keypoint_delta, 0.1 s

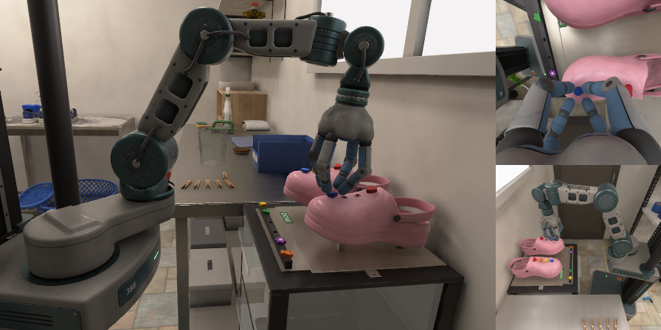R 181 210 624, -11 99 -2, 72 6 -69, 26, tips 0 -22 158, 22 0 158, 0 22 158, -22 0 158. Base. Camera 366, 1 27 96, 100 -3 0

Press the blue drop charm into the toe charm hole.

R501498500502500497496499503t500500500i500500500m500500500r500500500 B500500500
